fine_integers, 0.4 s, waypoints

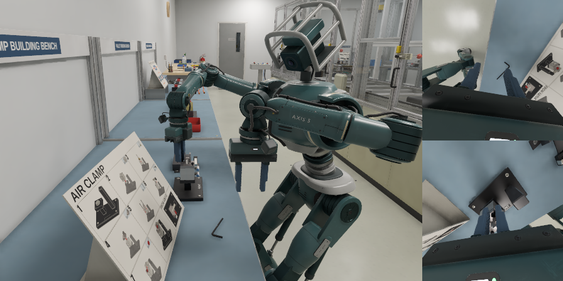R 499 -22 130, -1 0 -100, -67 -74 1, 14. L 382 358 180, 1 0 -100, 98 -21 1, 50. Base. Camera 661 1001 517, -25 -92 -30, -97 26 0
49909,-2162,12963,29327,-11212,-203,1351,38247,35839,18018,24444,19659,147,4992,0,0,0

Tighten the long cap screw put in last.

50071,-1506,12974,31461,901,-206,1351,38229,35815,18046,24446,19658,147,4992,-1,-1,-1
